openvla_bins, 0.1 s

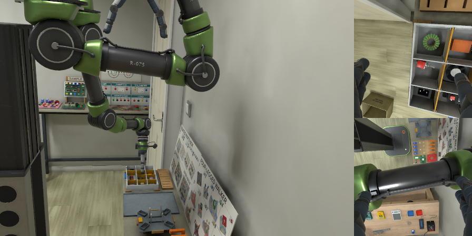R -107 -232 737, -8 95 30, 98 2 20, 126, tips 0 -75 146, 12 74 147, -12 74 147. L -210 263 1663, -11 86 50, 15 51 -85, 126, tips 0 74 146, 12 -74 146, -12 -74 147. Base. Camera 1625, 8 -95 -30

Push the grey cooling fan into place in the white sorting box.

128 128 128 128 128 128 255 128 128 128 128 128 128 128 128 128 128 132 129 128 128 128 255 128 128 128 128 128 128 128 128 128 128 128 128
